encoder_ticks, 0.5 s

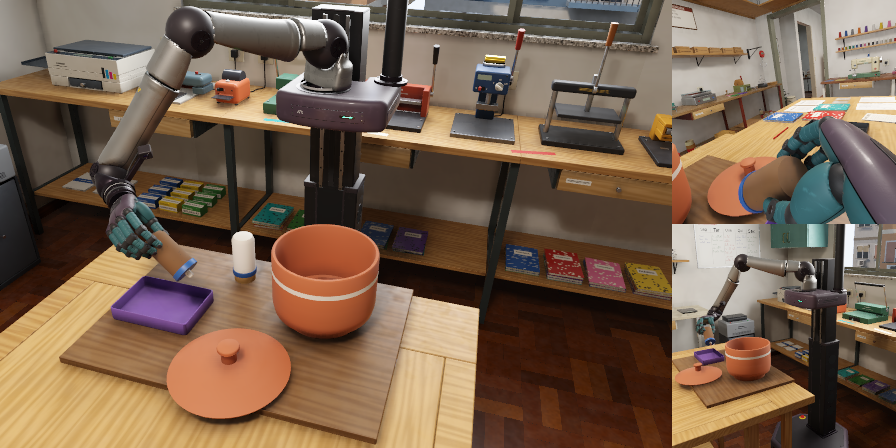R joints 36 81 -11 66 -87 -86 82, 587 -173 182, 13 82 -56, 91 12 39, 42, tips 15 19 124, 21 75 125, 4 77 126, -12 68 121, -27 71 109. Torso joints 925. Base. Camera 1334 357 717, -85 -21 -49, -26 97 4
2454,2975,1921,2794,1060,1068,2983,42,15,19,124,21,75,125,4,77,126,-12,68,121,-27,71,109,925,0,0,2048

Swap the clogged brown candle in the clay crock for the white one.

2450,3019,1907,2799,1108,1190,3242,27,17,52,114,20,57,121,5,65,123,-12,66,120,-27,71,109,925,0,0,2048
